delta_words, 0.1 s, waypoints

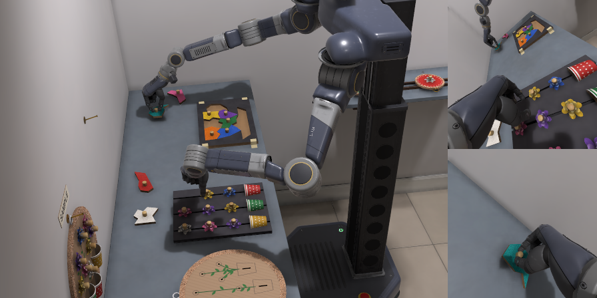R -350 1168 1880, 0 100 0, -99 0 -16, 4, tips 15 31 124, 16 56 126, 6 44 66, -10 41 58, -21 40 53. L -142 1133 1329, 1 100 0, 20 0 -98, 13, tips 15 -27 124, 15 -67 125, 6 -44 74, -10 -40 66, -21 -39 60. Base. Camera 1992, -4 59 80, 100 6 0

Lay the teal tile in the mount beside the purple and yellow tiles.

R right 26 up 27 away 4 cw 8 close 4t501509498i501491497m500501498r500500500l500500500 L right 1 near 1 tipaway 0 close 1t500500500i500500500m500500500r500500500l500500500 B500500500
